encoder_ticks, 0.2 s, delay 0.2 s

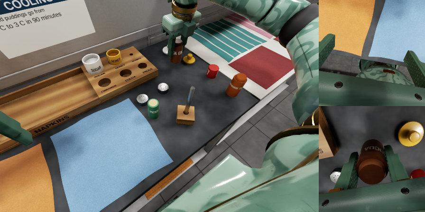R joints 96 62 -68 102 128 -124 81, 545 -351 83, 9 1 -100, 1 -100 -1, 39. L joints 138 41 -94 126 155 -109 120, 388 138 181, 0 0 -100, 0 -100 0, 110. Torso joints 184. Base. Head -34 54. Camera 199 -42 385, 48 -33 -81, -57 -82 0
3139,2753,1279,3206,3505,639,2966,39,3621,2510,983,3483,3813,804,3413,110,184,0,0,2048,1656,2666

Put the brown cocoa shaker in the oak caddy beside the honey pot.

3205,2638,1251,3176,3557,579,3091,32,3621,2510,983,3483,3813,804,3413,110,184,0,0,2048,1656,2666
